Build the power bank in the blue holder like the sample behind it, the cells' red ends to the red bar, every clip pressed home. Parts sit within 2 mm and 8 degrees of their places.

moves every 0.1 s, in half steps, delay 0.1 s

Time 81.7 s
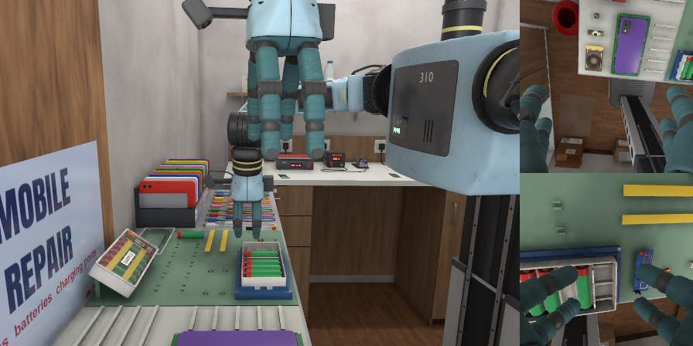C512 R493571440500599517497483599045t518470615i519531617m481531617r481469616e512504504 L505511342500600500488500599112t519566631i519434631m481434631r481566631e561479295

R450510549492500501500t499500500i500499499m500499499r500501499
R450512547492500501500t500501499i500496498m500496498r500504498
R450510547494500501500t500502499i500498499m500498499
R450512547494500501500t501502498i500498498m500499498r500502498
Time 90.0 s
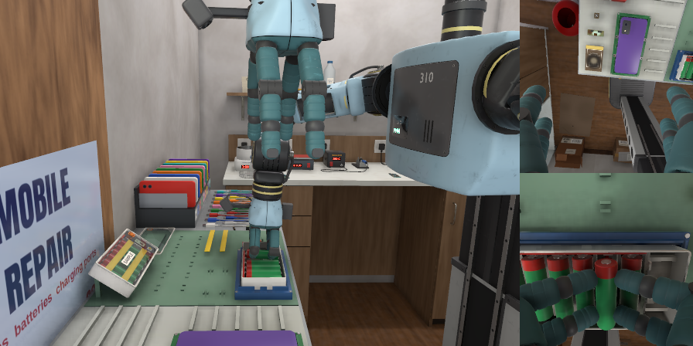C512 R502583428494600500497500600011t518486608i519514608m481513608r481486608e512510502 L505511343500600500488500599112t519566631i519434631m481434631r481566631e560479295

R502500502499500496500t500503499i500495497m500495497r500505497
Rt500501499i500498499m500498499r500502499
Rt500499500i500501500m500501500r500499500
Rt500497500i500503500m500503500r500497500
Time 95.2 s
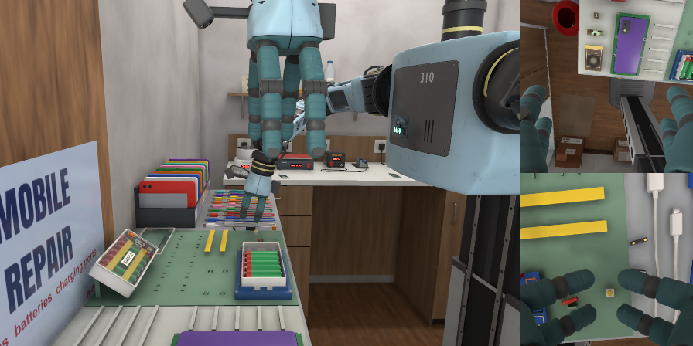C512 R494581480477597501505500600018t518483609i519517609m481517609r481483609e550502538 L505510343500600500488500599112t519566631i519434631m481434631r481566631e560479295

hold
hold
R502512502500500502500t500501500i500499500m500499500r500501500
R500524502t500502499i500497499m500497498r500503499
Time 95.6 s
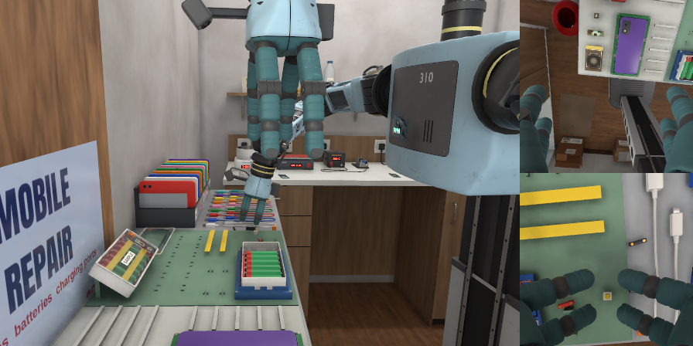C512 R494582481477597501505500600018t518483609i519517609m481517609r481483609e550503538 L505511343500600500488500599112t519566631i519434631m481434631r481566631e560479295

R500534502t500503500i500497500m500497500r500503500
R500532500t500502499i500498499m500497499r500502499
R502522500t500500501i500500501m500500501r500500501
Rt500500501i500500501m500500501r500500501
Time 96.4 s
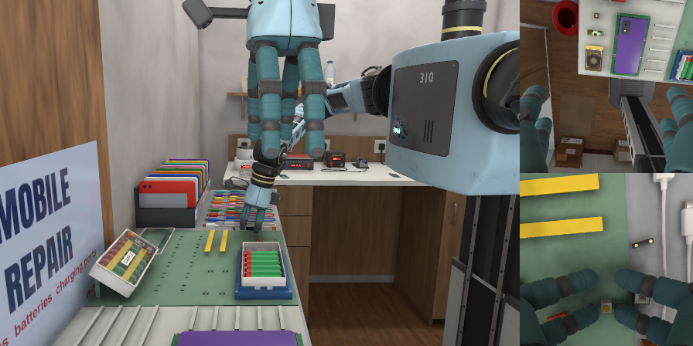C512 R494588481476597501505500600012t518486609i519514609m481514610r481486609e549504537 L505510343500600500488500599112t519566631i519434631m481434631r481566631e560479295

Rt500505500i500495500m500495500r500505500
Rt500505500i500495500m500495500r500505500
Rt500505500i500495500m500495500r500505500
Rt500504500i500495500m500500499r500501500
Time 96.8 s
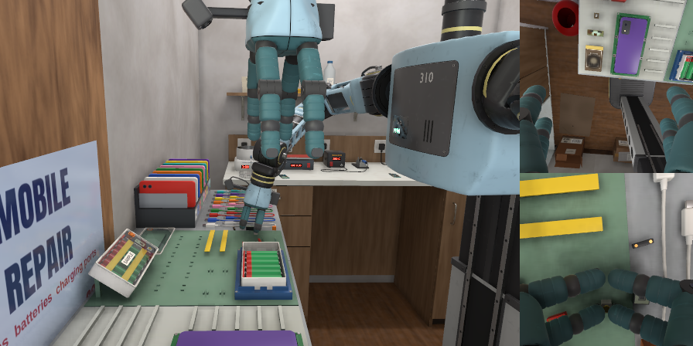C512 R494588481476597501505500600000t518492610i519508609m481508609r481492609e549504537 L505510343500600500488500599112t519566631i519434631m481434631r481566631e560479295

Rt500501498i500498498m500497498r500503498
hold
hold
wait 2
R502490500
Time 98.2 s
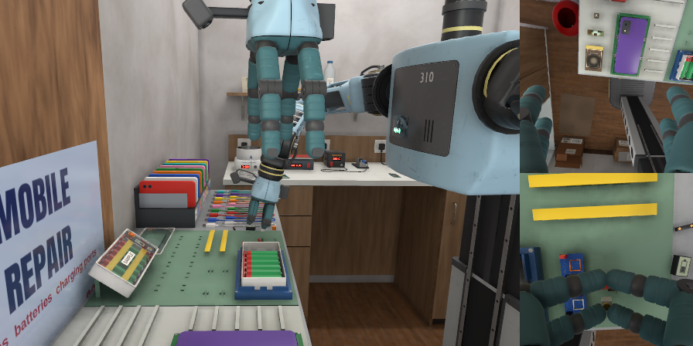C512 R499580465476597501501500600000t518493608i519507608m481508610r481492609e541504533 L505511343500600500488500599112t519566631i519434631m481434631r481566631e560479295

R517518461
R510516486
R506510497
hold
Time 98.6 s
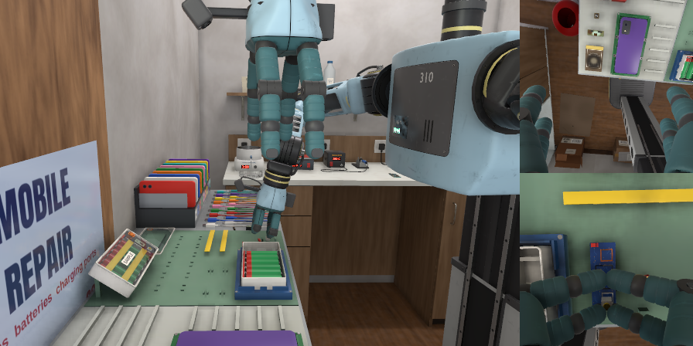C512 R502583458476597500499500600000t518493608i519507608m481508610r481492609e534507528 L505511343500600500488500599112t519566631i519434631m481434631r481566631e560479295

hold
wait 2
R502504500
R504508501500498500500
R504512501
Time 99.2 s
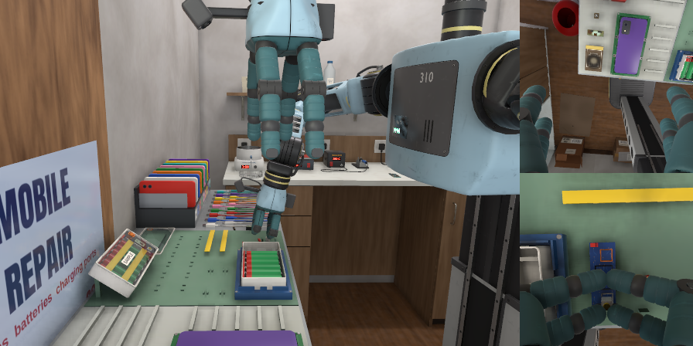C512 R502583458476597500499500600000t518493608i519507608m481508610r481492609e534507528 L505511343500600500488500599112t519566631i519434631m481434631r481566631e560479295

R504512501
hold
hold
Rt500499500i500501500m500499499r500501499
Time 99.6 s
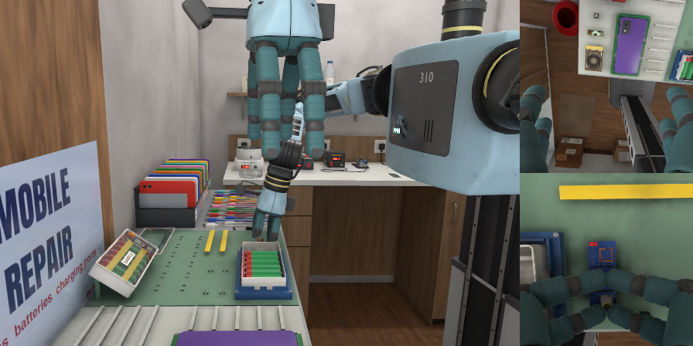C512 R502585458476597500498500600000t518493608i519507608m481508609r481492609e534508528 L505511343500600500488500599112t519566631i519434631m481434631r481566631e560479295

Rt500495500i500504500m500503499r500497499
Rt500493501i500507501m500505500r500494500
Rm500506500
Rm500504500
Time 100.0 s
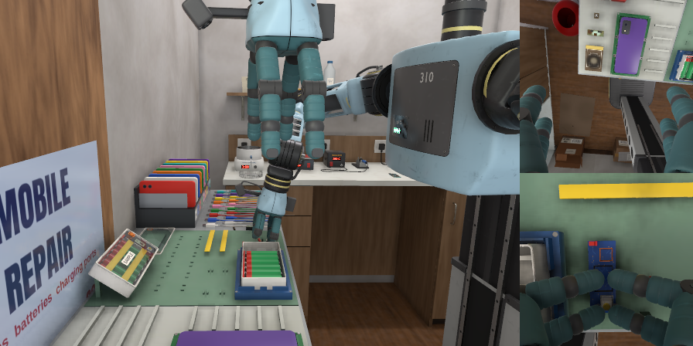C512 R502585458476597500498500600004t518489608i519510608m481510609r481490609e534508528 L505511343500600500488500599112t519566631i519434631m481434631r481566631e560479295

hold
hold
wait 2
R502486502500502500500t500497500i500503500m500503500r500497500
R503472504500506500500
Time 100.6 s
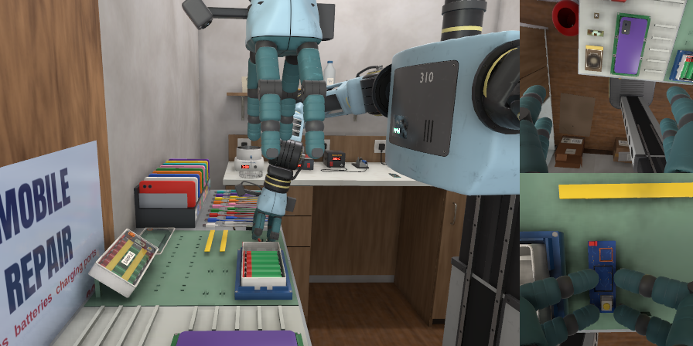C512 R502585458476597500498500600012t518486609i519514609m481515609r481486609e534508528 L505511343500600500488500599112t519566631i519434631m481434631r481566631e560479295

R504462514498518498500
R504464526495532497500
R505474536495542497500
R506484540495548497500
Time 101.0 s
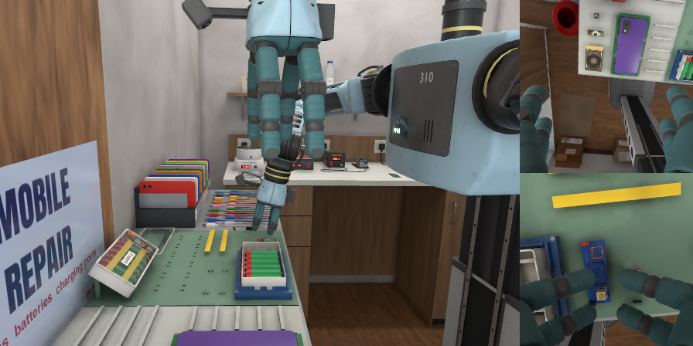C512 R502579461477597501513502599017t518483609i519517609m481517609r481483610e537505531 L505511343500600500488500599112t519566631i519434631m481434631r481566631e560479295

R508494539495550495500
R508498539495550495500
R509500539495550495500
R508500539495550497500
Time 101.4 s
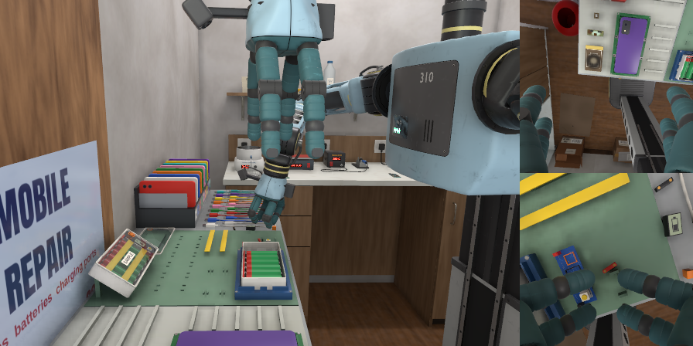C512 R503579468481598504540504591017t518483609i519517609m481517609r481483610e542504534 L505511343500600500488500599112t519566631i519434631m481434631r481566631e560479295

R509500539495548497500
R511500539495548495500
R511500539495548495500
R511500539495550495500
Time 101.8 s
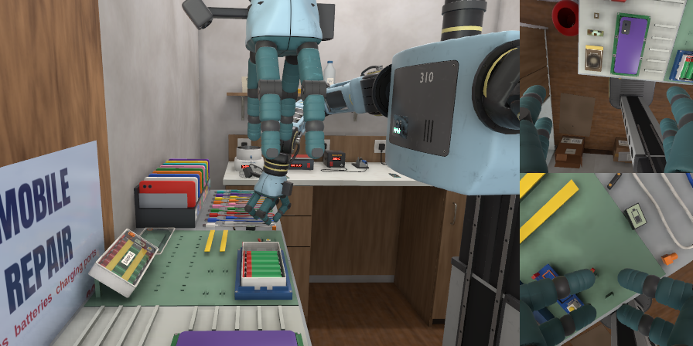C512 R505579474485599506561505579017t518483609i519517609m481517609r481483610e546504536 L505511343500600500488500599112t519566631i519434631m481434631r481566631e560479295

R511500537495550497500
R511500537495550497500
R511500537495550495500
R513500535495550495500
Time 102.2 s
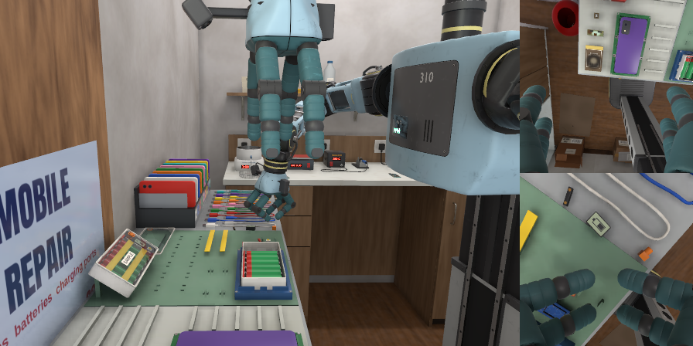C512 R507579481489599507583505555017t518483609i519517609m481517609r481483610e553502538 L505511343500600500488500599112t519566631i519434631m481434631r481566631e560479295

R513500535495548495500
R513502535495548495500
R513502535495548495500
R513500535495550495500
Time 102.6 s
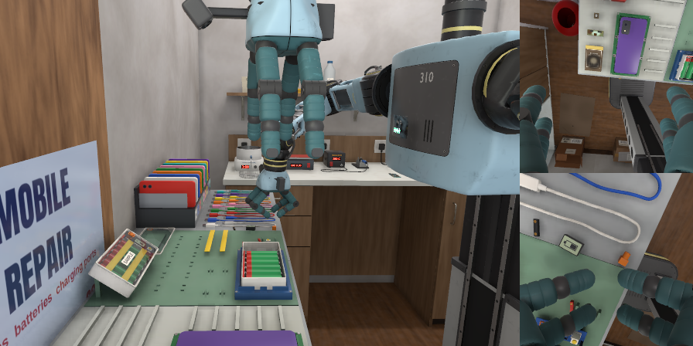C512 R509579486494600506595504529017t518483609i519517609m481517609r481483610e558501540 L505511343500600500488500599112t519566631i519434631m481434631r481566631e560479295

R515500532495550497500
R515500532495550497500
R514504530495548497500
R512508531495546495500
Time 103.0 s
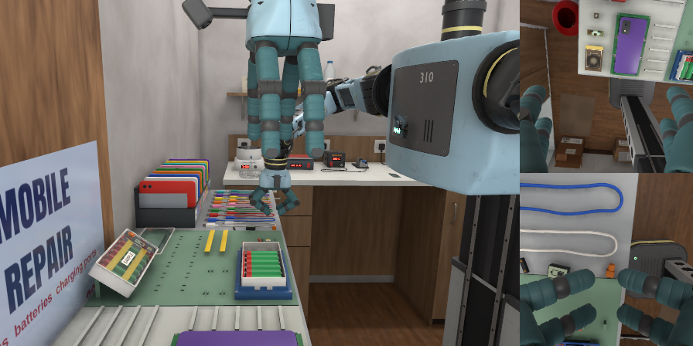C512 R511580492498600504600502501017t518483609i519517609m481517609r481483610e563499541 L505510343500600500488500599112t519566631i519434631m481434631r481566631e560479295

R511516523495536497500
R508522515498524498500
R505520507498512498500
hold
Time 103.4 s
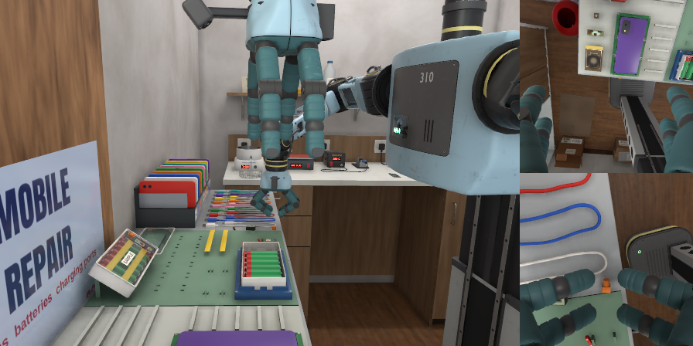C512 R512582495500600502599500485017t518483609i519517609m481517609r481483610e565498541 L505510343500600500488500599112t519566631i519434631m481434631r481566631e560479295

hold
hold
hold
R502512500500498502500t500501499i500498499m500498499r500502499
R500524500500496502500t500503498i500495497m500496498r500505497
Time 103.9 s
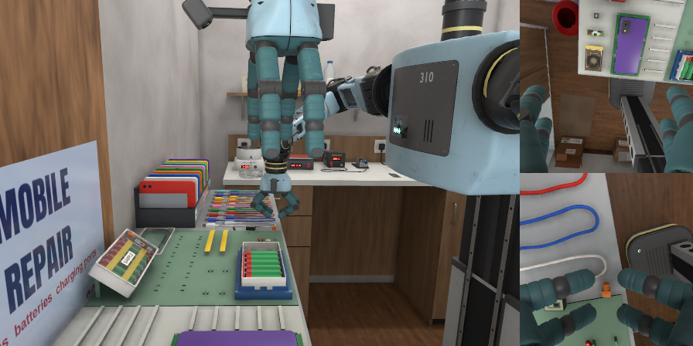C512 R512583495501600501599500483017t518483609i519517609m481517609r481483610e564499541 L505510343500600500488500599112t519566631i519434631m481434631r481566631e560479295

R500532500t500501499i500498499m500499499r500502499
R500532500500496500500t500502499i500497498m500497498r500503498
R502522500t500500501i500500501m500500501r500500501
Rt500501500i500497499m500497499r500503499
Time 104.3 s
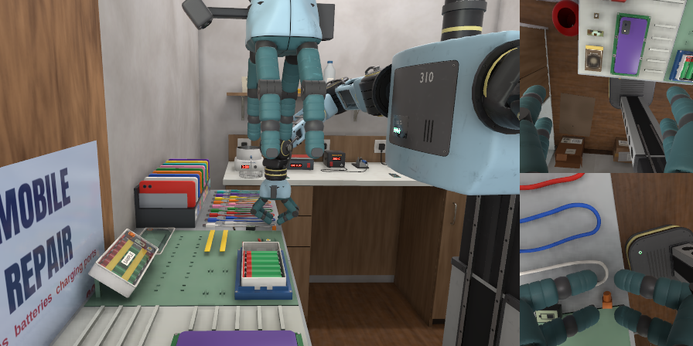C512 R512589495500600502599500486012t518486608i519514608m481514607r481486608e563500541 L505510343500600500488500599112t519566631i519434631m481434631r481566631e560479295

Rt500503499i500495498m500495498r500505498
Rt501500500i500500501m500500501r500500501
Rt500504501i500497502m500497502r500503502
Ri500497502m500497502r500503502
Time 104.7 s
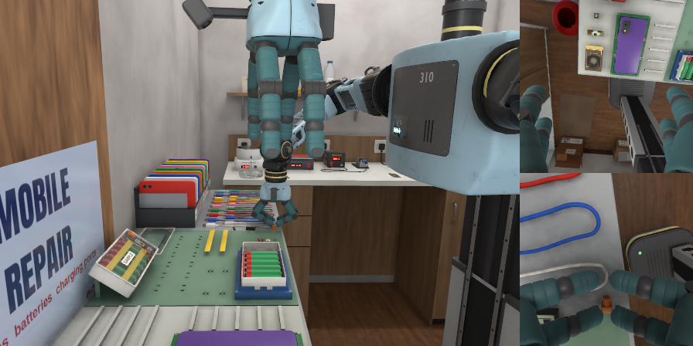C512 R512589495500600502599500486008t519487608i519511608m481512608r481489608e562500541 L505510343500600500488500599112t519566631i519434631m481434631r481566631e560479295

Rt500504501i500496501r500504501
Rt500505500i500495500m500495500r500505500
Rt500505500i500495500m500500501r500501500
Rt500503500i500498500m500500501
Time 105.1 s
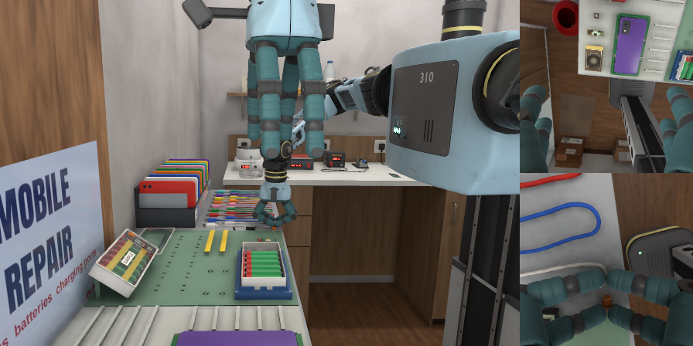C512 R512589495500600501599500486000t518492609i519507609m481509609r481492609e562500541 L505510343500600500488500599112t519566631i519434631m481434631r481566631e560479295

Rt500500499i500499498m500498498r500503498
hold
Rt500501498i500497498m500496498r500504498
Rt500502499
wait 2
R502488500502502500500
R502476500502504498500
R501470496503514490500
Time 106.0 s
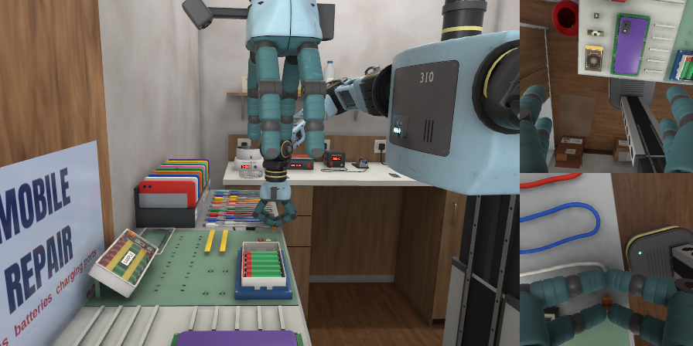C512 R512588495500600502599500486000t518493609i519506609m481509609r481492609e562500541 L505511343500600500488500599112t519566631i519434631m481434631r481566631e560479295

R503472492503526479500
R503482490504534473500
R502490488506538469500
R500494488506538469500i500498499
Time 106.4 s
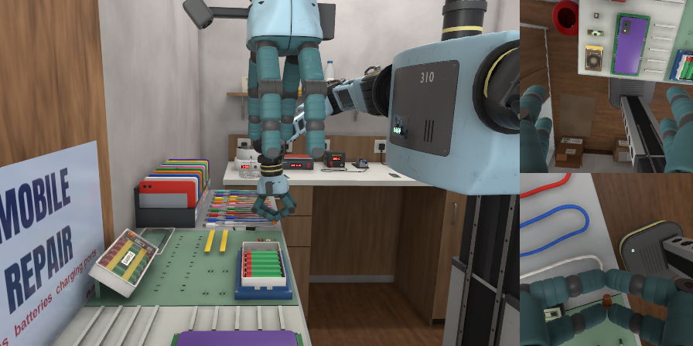C512 R512584494512599503595489472000t518493609i519506609m481509610r481492610e559500540 L505510343500600500488500599112t519566631i519434631m481434631r481566631e560479295

R502496488506540469500t500501500e447508485
R502498488506540469500
R502498488506540471500t500501499
R502496488506538469500
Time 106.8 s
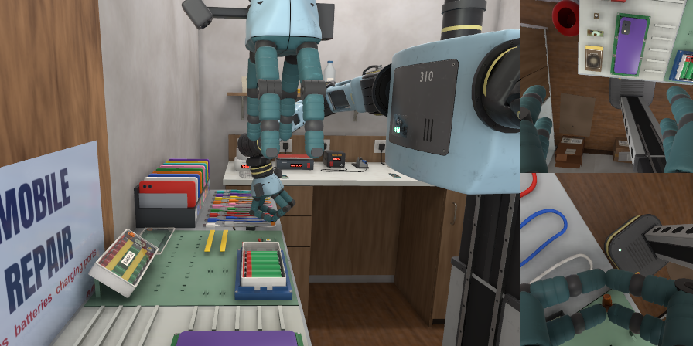C512 R513584492530595501583474450000t518493609i519506609m481509610r481492610e551502538 L505510343500600500488500599112t519566631i519434631m481434631r481566631e560478295

R502496486504538471500
R500496486504538469500
R500496486504540469500
R500496486506540469500i500499498
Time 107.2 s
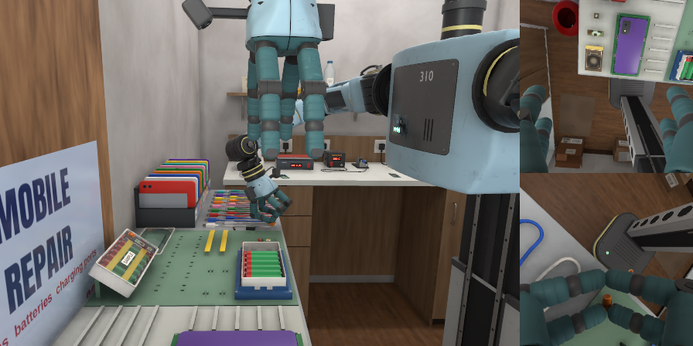C512 R513583490546589495564463433000t519493609i519506609m481509610r481492610e545504535 L505511343500600500488500599112t519566631i519434631m481434631r481566631e560478295

R500496486506540471500
R500496486506538471500
R498496486506538471500t500500499
R498496486506540469500i500498499
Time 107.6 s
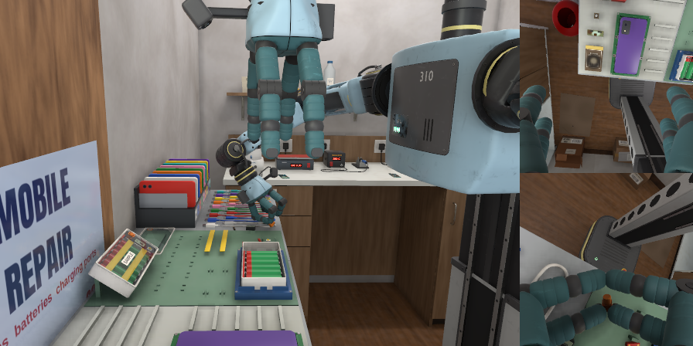C512 R513583487558580485540456420000t518493608i519506608m481509610r481492610e540506533 L505510343500600500488500599112t519566631i519434631m481434631r481566631e561478295

R498498486504540469500
R498498486504540469500t500501500
R498496486504540471500
R498496486506538471500
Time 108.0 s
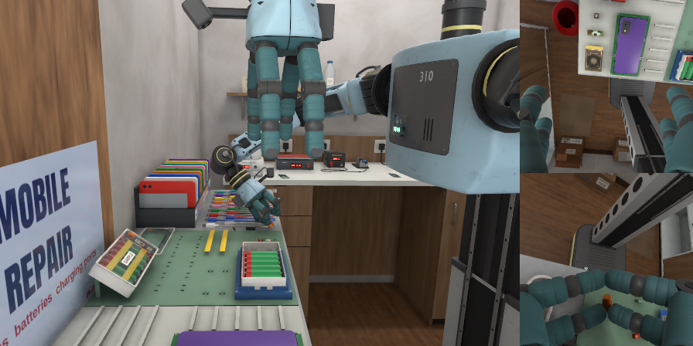C512 R512582484568568471509453412000t519493608i519506608m481509610r481492610e536509530 L505511343500600500488500599112t519566631i519434631m481434631r481566631e561478295

R498496486506538469500
R496498486506538469500
R496496484504540469500
R496496486504540471500
